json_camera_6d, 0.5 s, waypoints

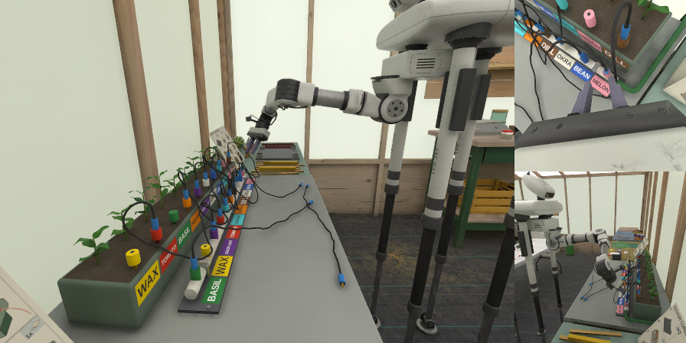R -34 -101 1250, -42 90 -13, -66 -20 72, 30. Base. Camera 413, -2 -96 -28
{"arm": {"position": [-0.034, -0.101, 1.250], "rotation": [-0.624, -0.386, -0.679, -0.661, -0.202, 0.723], "gripper": 0.030}, "base": [0.000, 0.000, 0.000]}

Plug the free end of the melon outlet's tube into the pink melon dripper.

{"arm": {"position": [0.033, -0.174, 1.204], "rotation": [-0.653, -0.013, -0.757, -0.745, -0.172, 0.645], "gripper": 0.030}, "base": [0.000, 0.000, 0.000]}
